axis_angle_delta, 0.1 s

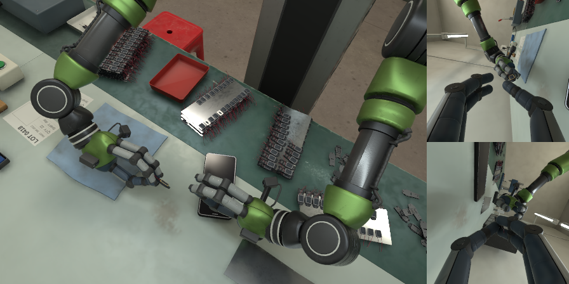R 469 -55 86, -14 99 -10, -37 4 93, 0, tips 0 -7 145, 12 6 146, -12 5 146. L 442 40 117, 14 -99 7, -6 -8 -99, 15, tips 0 17 145, 12 -16 146, -12 -16 146. Camera 637 151 621, -49 -25 -84, -56 82 9

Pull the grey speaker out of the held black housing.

right position: 0.0 0.0 0.0; thumb: 0.0 0.2 -0.1; index: 0.0 -0.3 -0.1; middle: 0.0 -0.1 -0.1
left position: -0.1 -0.8 -0.8; rotation: 0.02 -0.99 -0.13 11.6; gripper: 1.5; thumb: 0.0 0.0 0.0; index: 0.0 0.0 0.0; middle: 0.0 0.0 0.0
